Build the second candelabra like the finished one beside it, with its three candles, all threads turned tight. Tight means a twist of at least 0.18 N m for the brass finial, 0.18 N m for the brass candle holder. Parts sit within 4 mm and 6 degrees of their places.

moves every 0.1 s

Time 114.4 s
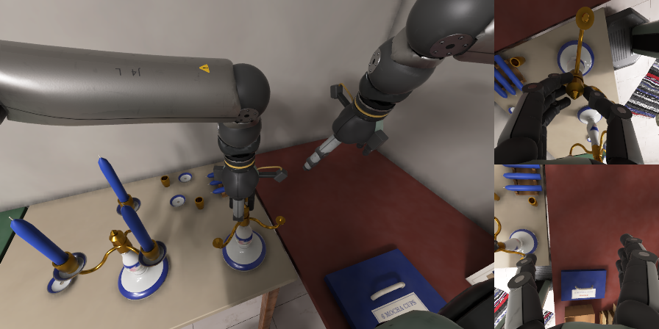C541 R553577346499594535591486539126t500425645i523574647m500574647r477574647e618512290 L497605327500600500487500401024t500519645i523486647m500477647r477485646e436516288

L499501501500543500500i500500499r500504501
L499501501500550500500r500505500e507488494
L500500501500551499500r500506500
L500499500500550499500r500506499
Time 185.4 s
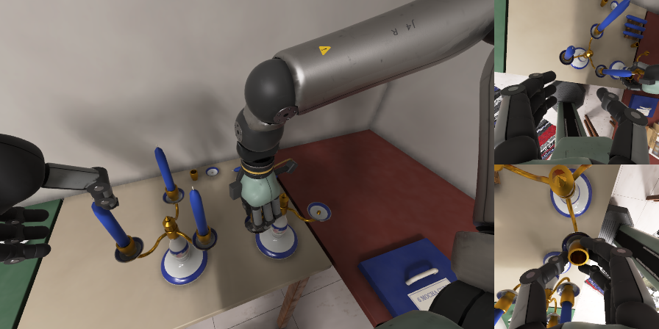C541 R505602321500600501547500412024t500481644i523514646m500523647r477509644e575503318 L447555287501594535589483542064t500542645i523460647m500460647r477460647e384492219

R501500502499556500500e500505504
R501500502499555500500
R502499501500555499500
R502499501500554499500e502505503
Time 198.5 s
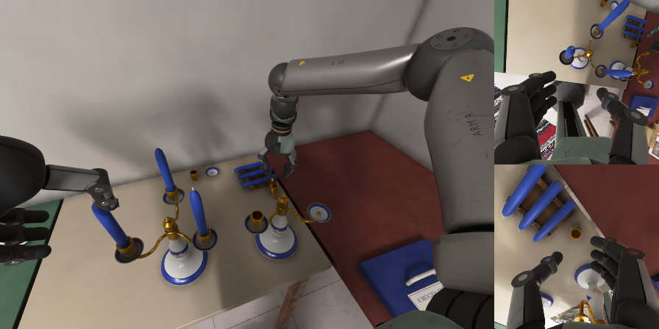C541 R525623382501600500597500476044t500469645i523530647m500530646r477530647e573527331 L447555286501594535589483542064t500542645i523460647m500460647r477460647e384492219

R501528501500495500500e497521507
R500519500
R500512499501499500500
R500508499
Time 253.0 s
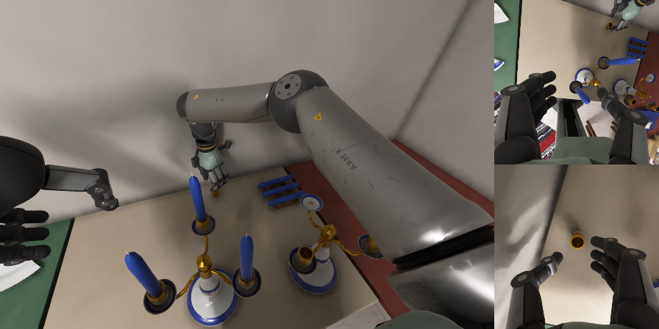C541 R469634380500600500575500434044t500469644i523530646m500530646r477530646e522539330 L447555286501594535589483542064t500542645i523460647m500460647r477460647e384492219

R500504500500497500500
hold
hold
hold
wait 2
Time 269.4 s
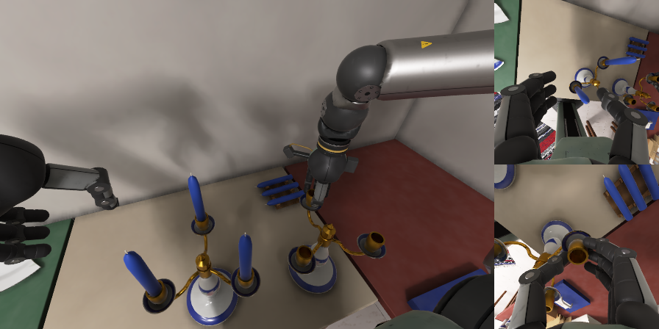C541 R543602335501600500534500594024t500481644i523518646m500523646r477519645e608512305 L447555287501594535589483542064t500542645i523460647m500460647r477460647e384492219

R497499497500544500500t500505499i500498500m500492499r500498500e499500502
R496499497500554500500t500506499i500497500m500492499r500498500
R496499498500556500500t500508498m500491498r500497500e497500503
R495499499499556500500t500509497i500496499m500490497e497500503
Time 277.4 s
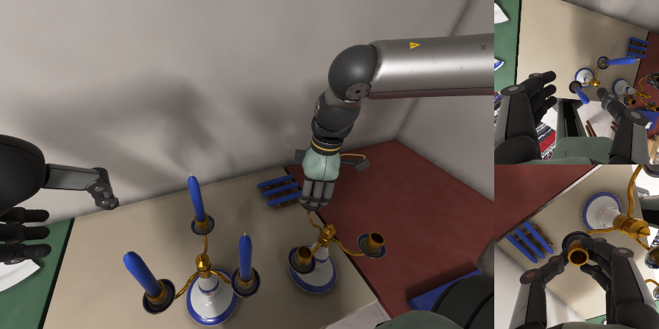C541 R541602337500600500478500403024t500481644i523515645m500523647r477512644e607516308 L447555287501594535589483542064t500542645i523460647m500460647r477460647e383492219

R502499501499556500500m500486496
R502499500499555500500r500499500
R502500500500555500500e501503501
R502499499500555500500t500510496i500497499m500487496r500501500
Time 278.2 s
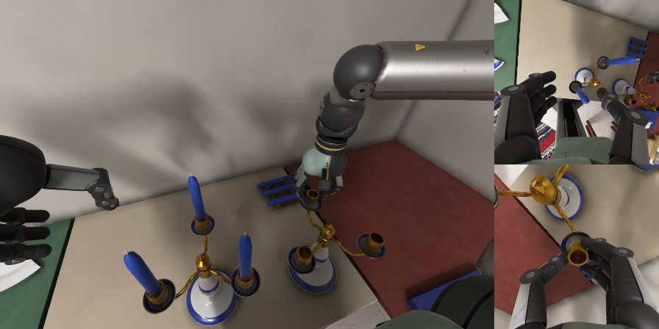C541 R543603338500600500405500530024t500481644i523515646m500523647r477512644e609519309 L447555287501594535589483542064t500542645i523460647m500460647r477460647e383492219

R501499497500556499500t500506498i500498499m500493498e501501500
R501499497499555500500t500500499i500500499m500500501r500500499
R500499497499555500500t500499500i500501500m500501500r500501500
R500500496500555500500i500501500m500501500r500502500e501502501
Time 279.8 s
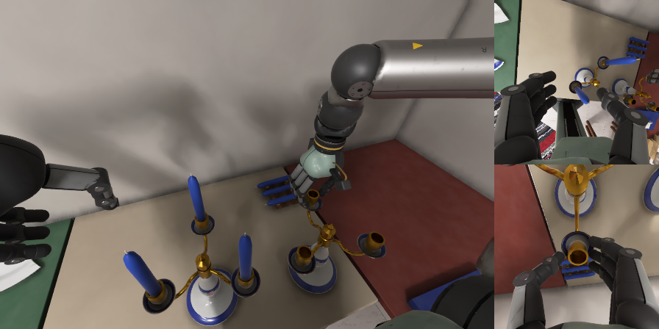C541 R542602338500600500406500465039t500471645i523527647m500527647r477527647e608518309 L447555287501594535589483542064t500542645i523460647m500460647r477460647e383492219

R497499499501445500500
R497499498501445500500e497495500
R497499497501444500500
R498499497501444500500e497495500
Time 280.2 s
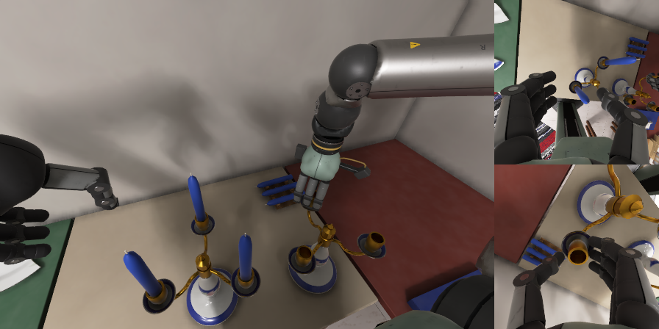C541 R541602337500600500463500407039t500471645i523527647m500527647r477527647e607516309 L447555287501594535589483542064t500542645i523460647m500460647r477460647e384492219

R498499497500445500500
R499499496500445500500e498496499
R499500496501446500500e499496498
R500499496501445501500e500497498
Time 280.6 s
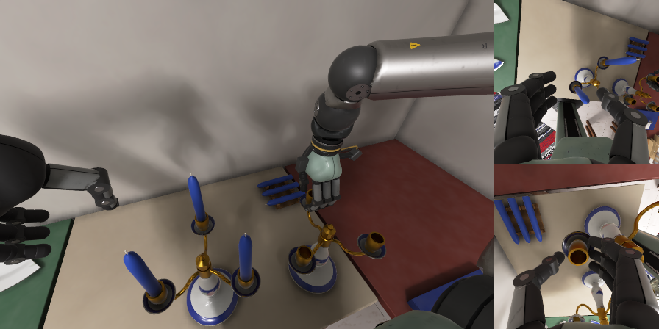C541 R540603336500600500543500410039t500471645i523527647m500527647r477527647e606515308 L447555287501594535589483542064t500542645i523460647m500460647r477460647e384492219

R501499496501444501500e500497497
R501499496501445500500
R501499496501445500500
R502499496500445500500
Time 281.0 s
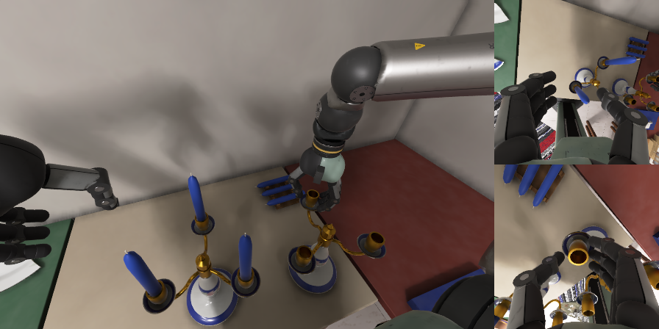C541 R541602335500600500596500471039t500471645i523527647m500527647r477527647e607514307 L447555287501594535589483542064t500542645i523460647m500460647r477460647e384492219

R503499497501444500500e500497497
R503499498501445500500
R503499499501444500500
R503499499500445500500e500497498
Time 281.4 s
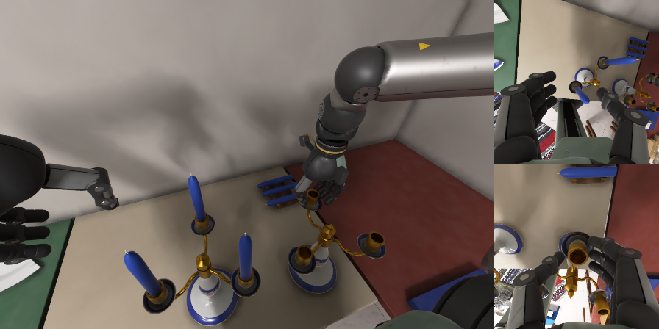C541 R542602335500600500586500551039t500471645i523527647m500527647r477527647e608513306 L447555287501594535589483542064t500542645i523460647m500460647r477460647e384492219

R503499500501444500500t500503500i500495500m500496500r500497500
R502499500501445500500t500505500i500494500m500494500r500495500
R502499500500457500500i500494500e499497499
R501499500500479500500t500505500i500494500m500494500r500495500
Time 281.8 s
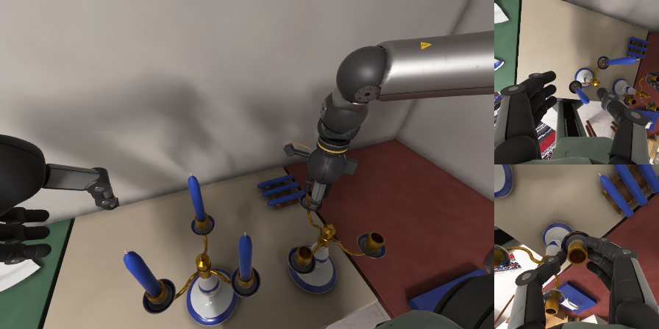C541 R543602335500600500535500594030t500475645i523521647m500523647r477523647e608512305 L447555287501594535589483542064t500542645i523460647m500460647r477460647e383492219

Rt500505500i500494499m500499499r500495500
Rt500505500i500494499r500495500
Rt500505500i500494499r500495500
R499500498500513500500t500499500i500495500r500495500
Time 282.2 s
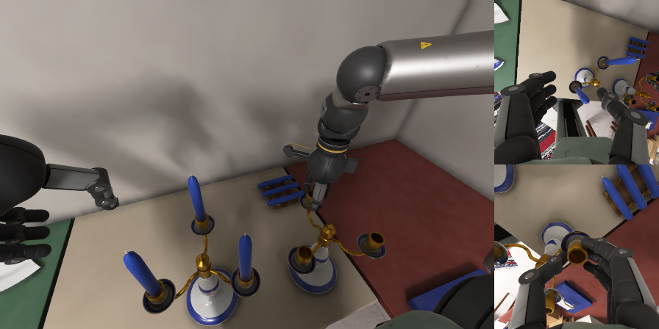C541 R543602335500600500535500594027t500479645i523516647m500523647r477517647e608512305 L447555287501594535589483542064t500542645i523460647m500460647r477460647e384492219

R498500497500535500500t500499500i500501500r500495500
R498500497500551500500m500500501r500495500e498502503
R498499497499555500500r500495500
R497499498499557500500r500495500e497500503
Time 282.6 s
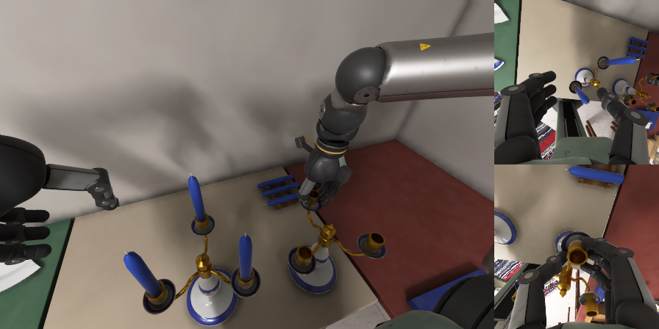C541 R542603335500600500589500546029t500478645i523517647m500524647r477511647e608513305 L447555287501594535589483542064t500542645i523460647m500460647r477460647e384492219

R496499498499557500500r500495500
R496499499500556499500m500500499r500495500
R497499500500555499500r500495500e496500504
R497500500499555500500t500509497i500496499m500493498r500497498
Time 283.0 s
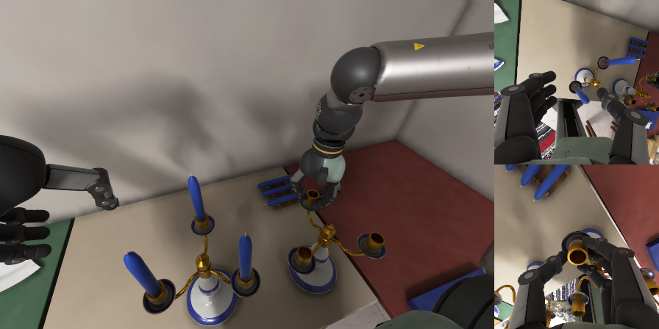C541 R541603335500600500593500464029t500478645i523517647m500524647r477506647e607514307 L447555287501594535589483542064t500542645i523460647m500460647r477460647e384492219

R497499501499556500500t500518493i500491497m500488497r500493496e498501503
R498499501500556500500t500526488i500486495m500484495r500490494
R499499502500557499500t500524488i500486495m500484495r500491495e498501503
R500499502499557500500t500524489i500486495m500483495
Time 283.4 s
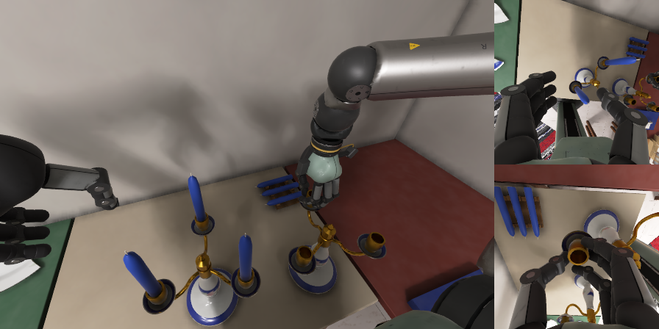C541 R540603336500600500535500406022t500483644i523516646m500522646r477497641e606515308 L447555287501594535589483542064t500542645i523460647m500460647r477460647e384492219

R500499501499556500500t500523489r500497499e499502502
R501499500500549500500i500485494
R501499499500538500500m500482494
R500499499500531500500
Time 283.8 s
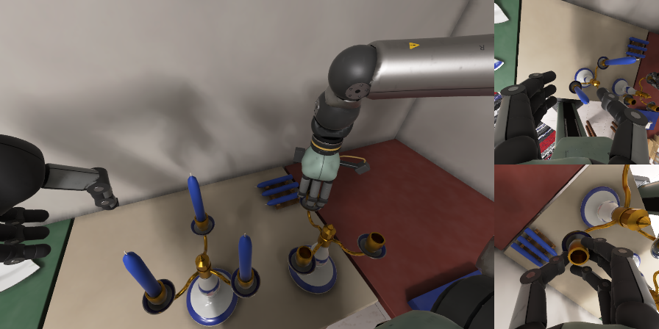C541 R540603337499600500469500405022t500483644i523516646m500522647r477495641e607516308 L447555286501594535589483542064t500542645i523460647m500460647r477460647e383492219

R500499499500528499500e498499502
R501498498500527500500
R501498498500528500500
R501499498500528500500
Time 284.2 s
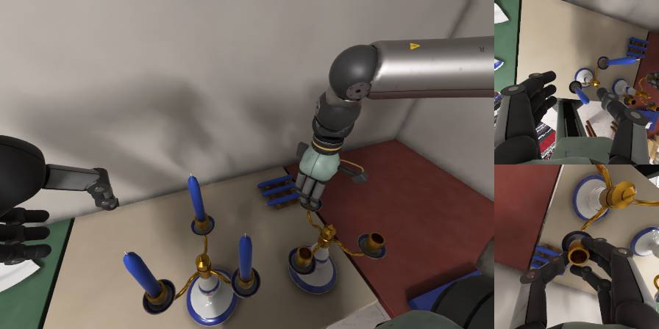C541 R541603338500600500434500425022t500483644i523516646m500522647r477495641e607517308 L447555286501594535589483542064t500542645i523460647m500460647r477460647e384492219

R501499498499528500500e499499500
R501498498499528500500
R501498498500527499500
R501499498500527499500
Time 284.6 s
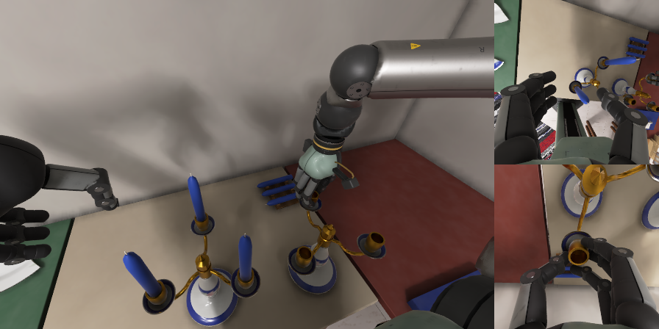C541 R542603338500600500409500458022t500483644i523516646m500522647r477495641e608518309 L447555286501594535589483542064t500542645i523460647m500460647r477460647e383492219

R501498498500528500500
R501498498500528500500
R501498498500528500500e500499499
R501498498500528500500t500517493i500488496m500485495r500503502
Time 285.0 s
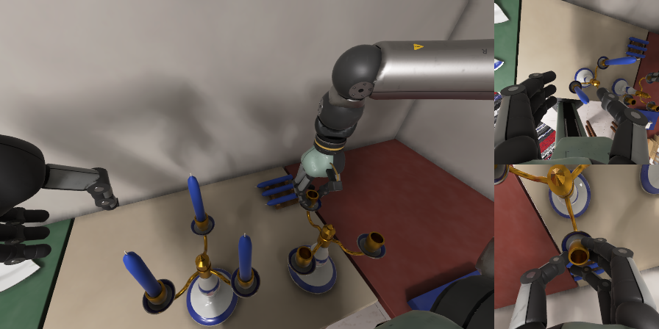C541 R542603338499600500400499500022t500483644i523516646m500523647r477495641e608519308 L447555286501594535589483542064t500542645i523460647m500460647r477460647e383492219

R501498498500528500500t500514494i500489496m500486496r500504502
R501498498500527499500
R500499498499528499500t500515494
R500499498499528500500e500499500
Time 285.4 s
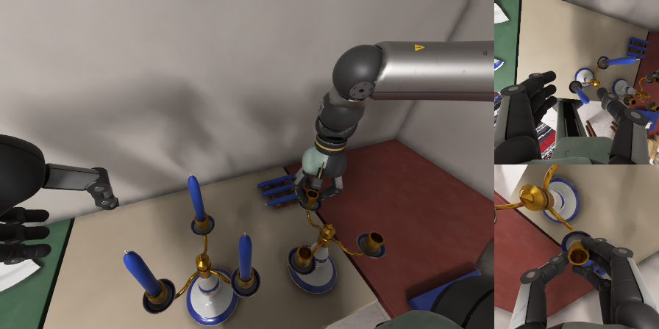C541 R543603338500600500408500540022t500483644i523516646m500522647r477498642e609520309 L447555287501594535589483542064t500542645i523460647m500460647r477460647e383492219

R501498498500527500500t500516493m500485495r500499500
R501498498500524500500t500519491i500488495m500484494r500498499
R499499499500499500500t500522490i500486495m500482494r500497499
hold
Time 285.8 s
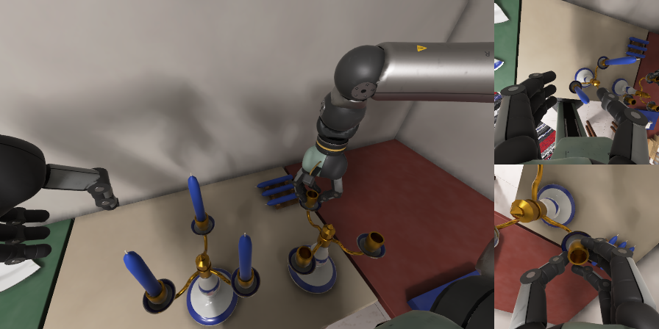C541 R543603337499600500415500553022t500483644i523516646m500522647r477496642e609520309 L447555287501594535589483542064t500542645i523460647m500460647r477460647e383492219

Rt500521490m500483494r500498499
Ri500486494
hold
R500499499t500522489i500485494m500482494
R500499499500507500500
R500499498500517500500
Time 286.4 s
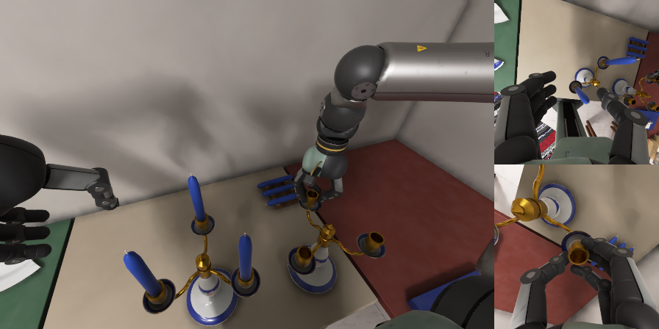C541 R543603337499600500418500557022t500483644i523516646m500522647r477495641e610520309 L447555287501594535589483542064t500542645i523460647m500460647r477460647e383492219

R500499498500522500500e499499500
R500499498500524500500
R500499498500517500500
hold
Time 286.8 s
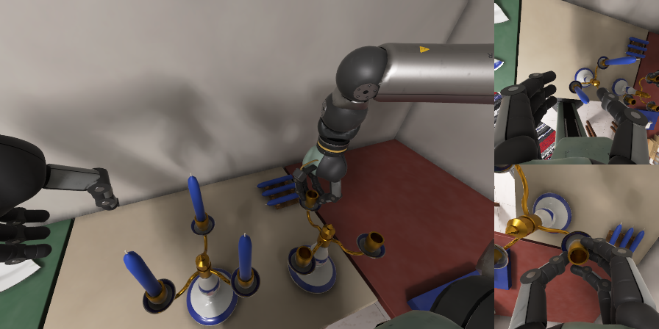C541 R543603337499600500437499578022t500483644i523515646m500522647r477495641e610521308 L447555287501594535589483542064t500542645i523460647m500460647r477460647e383492219

hold
Rt500520491i500487495m500483494
Rt500509497i500494498m500492498
Rt500499500i500501500m500500501
Rm500501500r500501500
Ri500501500
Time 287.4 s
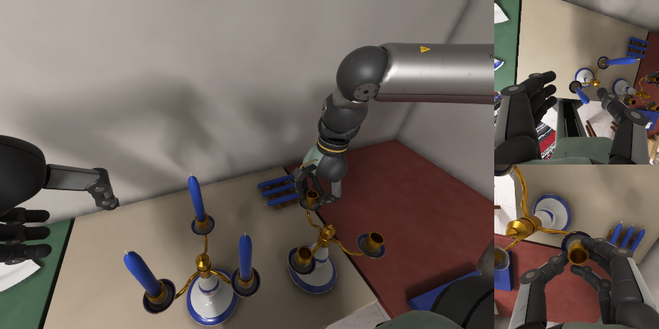C541 R543603337499600500438499579026t500481644i523516647m500524647r477495641e610521308 L447555287501594535589483542064t500542645i523460647m500460647r477460647e383492219

R500499500500500500500t500500499m500501499r500502500
Rt500499500i500502500m500502500r500503501
R500499499500501500500t500495500i500507500m500505500r500509502
Rt500490500i500511500m500507500r500518504
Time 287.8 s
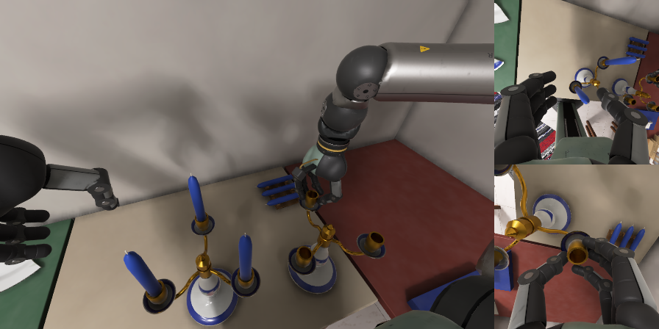C541 R543603337499600500438499579030t500479644i523519647m500526647r477499642e610521308 L447555287501594535589483542064t500542645i523460647m500460647r477460647e383492219

Rt500489500i500510499m500505500r500521504
Rt500494501i500505500m500502500r500521504
Rt500499501i500501500m500499500r500514502
R500498498m500498500r500509501
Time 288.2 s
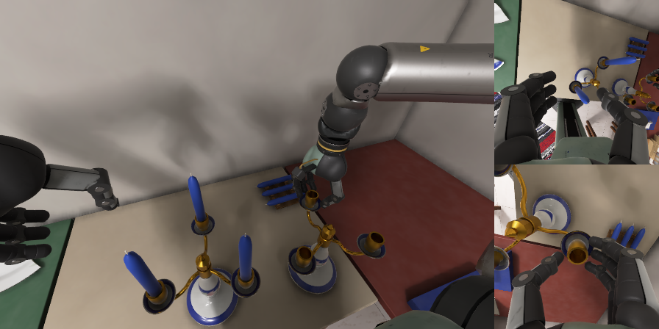C541 R543603337499600500439499579042t500470645i523527646m500530647r477521646e610521308 L447555287501594535589483542064t500542645i523460647m500460647r477460647e383492219

R499490498t500502500i500499500m500497500e496490497
R499482499m500497500e496483493
R500478501504500500500m500497500e498485491
R501479503507500500500e502491491
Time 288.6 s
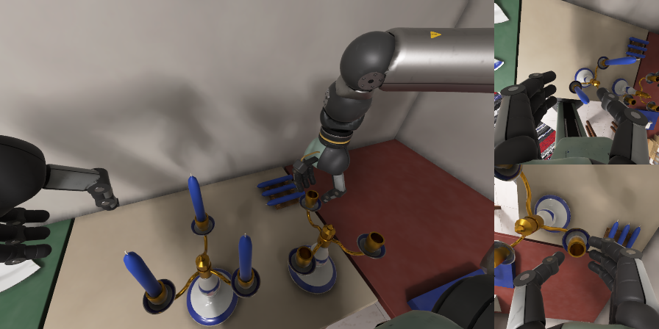C541 R543597337499600502439498579038t500472645i523527646m500527647r477526647e610516305 L447555287501594535589483542064t500542645i523460647m500460647r477460647e384492219

R502486515510500500500e502496495
R503493529513500500500e501500499
R504500539515501500500e501504502
R505504542515501500500e502507504
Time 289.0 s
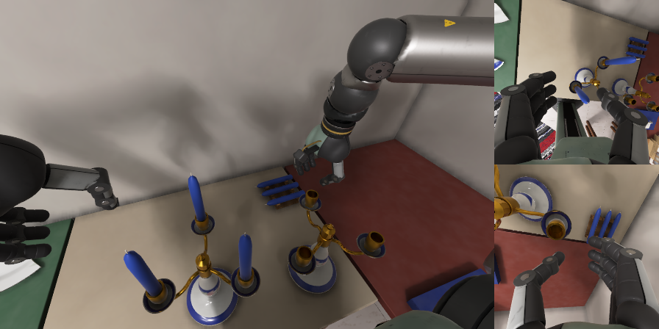C541 R544593349499598520439483578037t500472645i523527646m500526647r477526647e611516304 L447555287501594535589483542064t500542645i523460647m500460647r477460647e383492219

R504505536513500500500e502507504
R503505528510500500500e502509505
R503504519508500500500
R502504512506500500500
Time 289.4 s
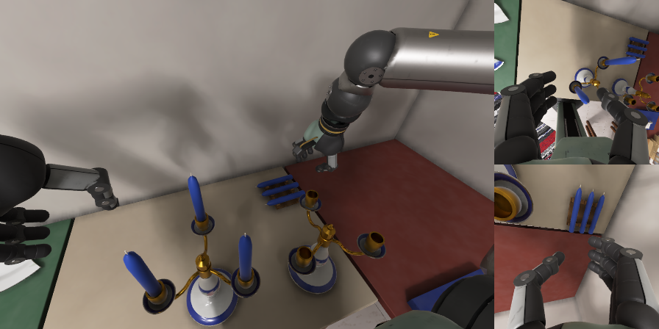C541 R546595363498594535439471574037t500472645i523527646m500526647r477526647e612519306 L447555287501594535589483542064t500542645i523460647m500460647r477460647e383492219

R501502507504500501500
R500501504
R500500501501500500500
hold
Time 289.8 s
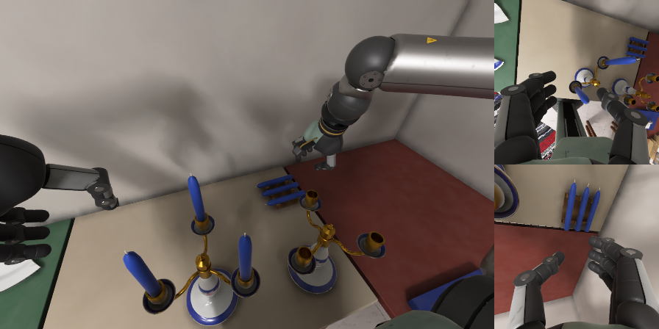C541 R546596365498592538439468573037t500472645i523527646m500526647r477526647e612520306 L447555287501594535589483542064t500542645i523460647m500460647r477460647e383492219

hold
B501500500
B508500500
B519501499
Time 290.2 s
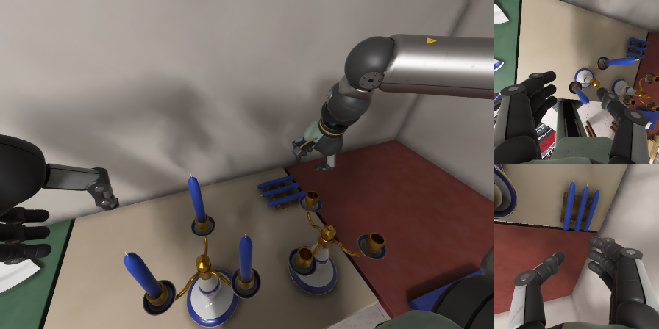C541 R546596366498592539439468573037t500472645i523527646m500526647r477526647e612521307 L447554287501594535589483542064t500542645i523460647m500460647r477460647e383493220

B526502499
B525502499
B514501500
hold
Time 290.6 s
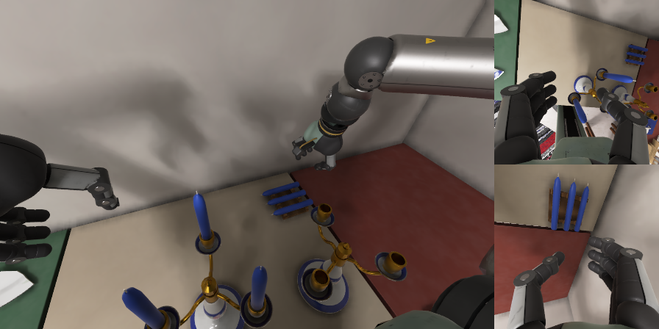C542 R546597364498593537439469573037t500472645i523527646m500526647r477526647e613520303 L447555286502594534589483542064t500542645i523460647m500460647r477460647e385492217

hold
hold
hold
hold
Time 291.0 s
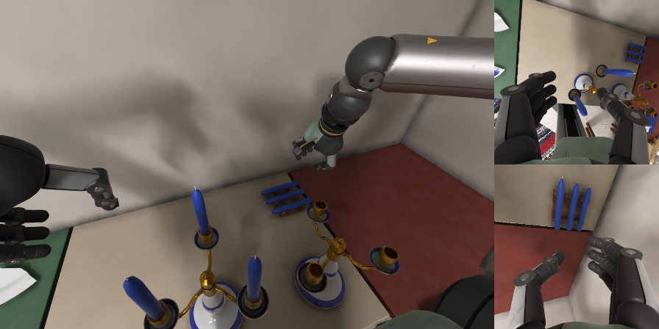C541 R546596366498592538439468573037t500472645i523527646m500526647r477526647e612521307 L447555287501594535589483542064t500542645i523460647m500460647r477460647e383492220

hold
hold
hold
hold
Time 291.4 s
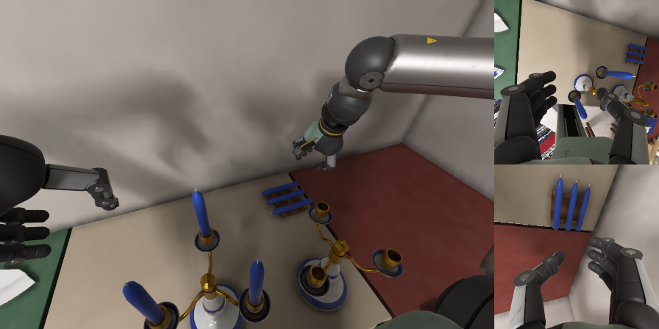C541 R546596365498592538439468573037t500472645i523527646m500526647r477526647e612520306 L447555286501594535589483542064t500542645i523460647m500460647r477460647e384492219

R498494498499504500500t500502500i500499500m500498500r500498500
R494494499496509499500t500501500m500499500r500499500
R488510498494514498500t500507498i500497499m500496499r500496499
R485530496494517498500t500501500i500499500m500498500r500499500
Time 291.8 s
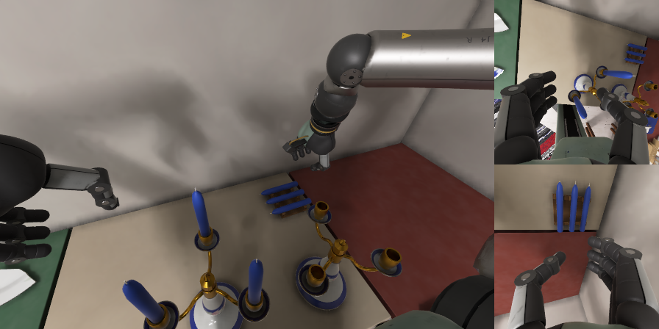C541 R543599365505595532451474584031t500475644i523525646m500524646r477524646e606517310 L447555287501594535589483542064t500542645i523460647m500460647r477460647e383492219

R487543495495515498500t500501500m500499500e468502526
R493547497497510498500t500508498i500496499m500496499r500496499e476509522
R497547498499506499500t500500501i500499500m500499500r500499500e484516519
R500546498500503500500t500501500e491524517
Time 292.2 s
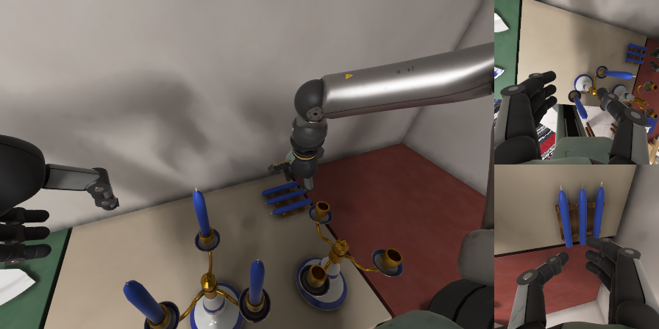C541 R540620364512596527463479591026t500478644i523523646m500522646r477522646e595520320 L447555286501594535589483542064t500542645i523460647m500460647r477460647e384492219

R500536498500502500500t500497501i500500501e496526514
R500528498
R500519499
R500511499i500499500
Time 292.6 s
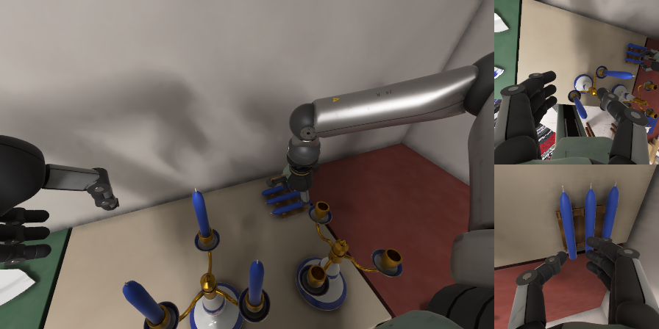C541 R540631364512596527464479591029t500476645i523523647m500522646r477522646e593529324 L447555286501594535589483542064t500542645i523460647m500460647r477460647e384492219

R500507498
R500504499500501500500e499508503
R500502499
hold
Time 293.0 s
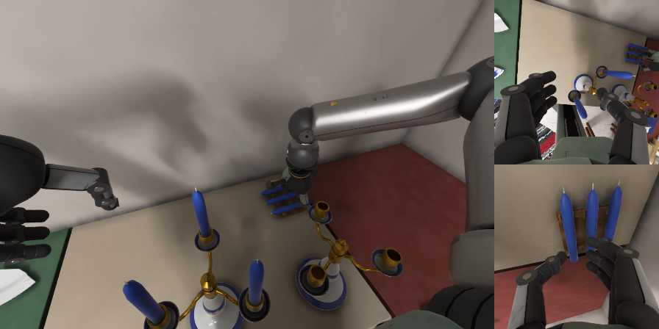C541 R540633364512596526465479591029t500476645i523523647m500522646r477522646e593531325 L447555286501594535589483542064t500542645i523460647m500460647r477460647e384492219

hold
hold
R499508498
R498518498e497515506
R498523498e498521507
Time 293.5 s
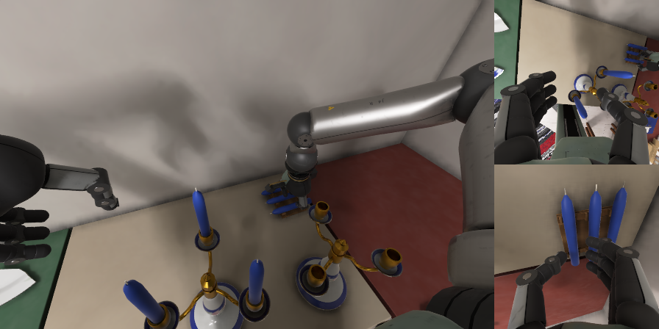C541 R540637364512596526465479591029t500476645i523523647m500522646r477522646e593534327 L447555286501594535589483542064t500542645i523460647m500460647r477460647e384492219

R498521499
R499517499
R500511499
R500507498
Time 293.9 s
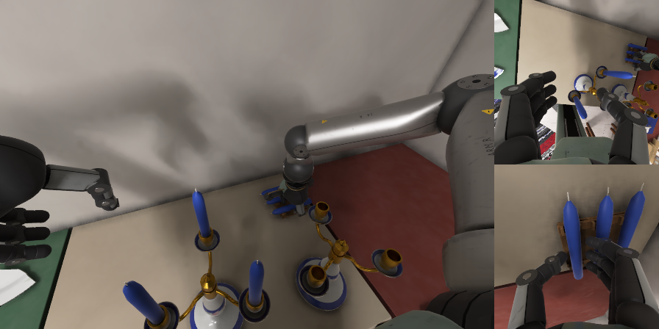C541 R539645363512596526465479591029t500476645i523523647m500522646r477522646e591540328 L447555286501594535589483542064t500542645i523460647m500460647r477460647e384492219

R500504499
R500502499
hold
hold
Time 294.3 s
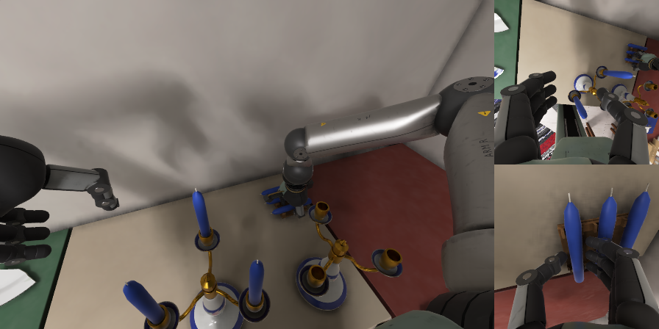C541 R539647363512596526465479591029t500476645i523523647m500522646r477522646e591541328 L447555286501594535589483542064t500542645i523460647m500460647r477460647e384492219

Rt500503500i500496500m500497500r500497500
Rt500507500i500493500m500493500r500494500
Rt500510500i500490500m500490500r500490500
Rt500505500i500495500m500495500r500496500
Rt500499500i500495500m500499500r500495500
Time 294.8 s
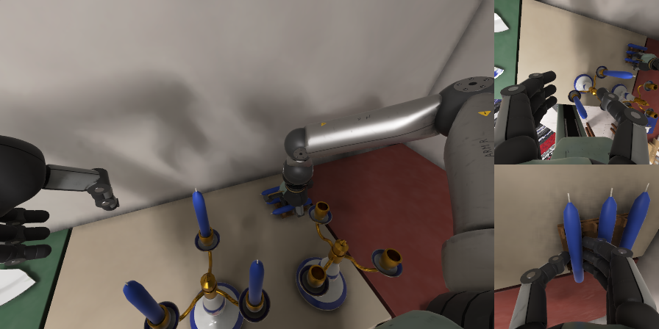C541 R539646363512596526465479591018t500481645i523516647m500516647r477516647e591541328 L447555286501594535589483542064t500542645i523460647m500460647r477460647e384492219

Rt500506497i500497498m500496498r500498499
Rt500519492i500491496m500490496r500492497
Rt500529485i500486494m500485494r500487494
Rt500530484i500485494m500484494r500485494
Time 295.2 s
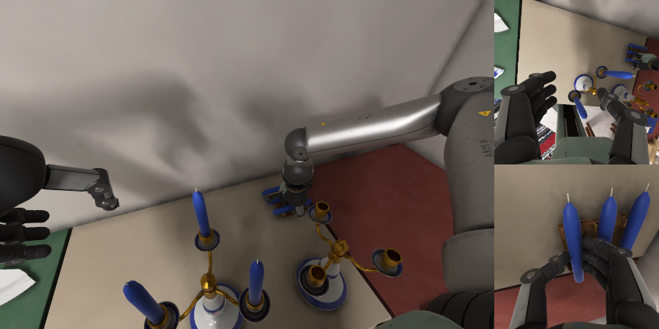C541 R539646363512596526465479591015t500483644i523515646m500515646r477515646e591541328 L447555286501594535589483542064t500542645i523460647m500460647r477460647e384492219

Ri500484493m500483493
hold
Rr500485494
hold
R500493499
R500481499
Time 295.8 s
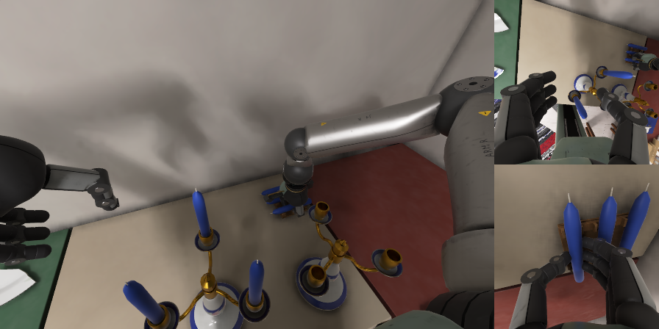C541 R539646363512596526465479591014t500484644i523515646m500515646r477514646e592540328 L447555286501594535589483542064t500542645i523460647m500460647r477460647e384492219

R500468499499500504500
R502460498497500510500
R504455496496500515500
R506454493495500517500e544498467
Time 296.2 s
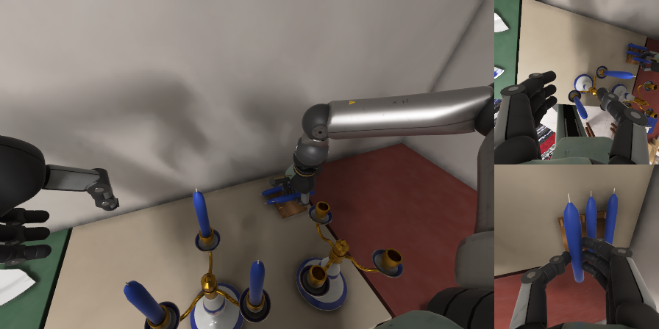C541 R540630362499597523468478592014t500484644i523515646m500515646r477514646e604537320 L447555286501594535589483542064t500542645i523460647m500460647r477460647e384492219

R508457489494500517500e540501466
R509458485494500517500
R511459481494500517500
R514462476494500517500
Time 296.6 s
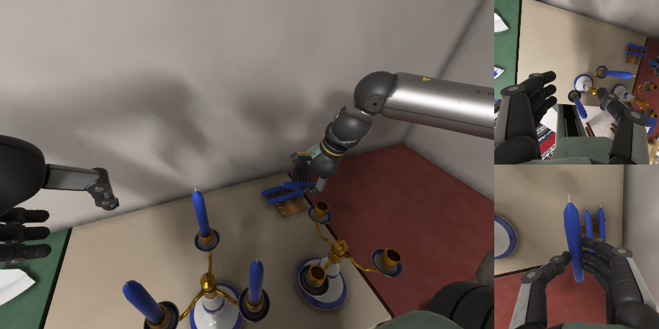C541 R543612356474596514473479594014t500484644i523515646m500515646r477514646e622540304 L447555287501594535589483542064t500542645i523460647m500460647r477460647e383492219

R516464472494500517500
R517466469494499516500
R516470470494499515500
R514475473494500513500
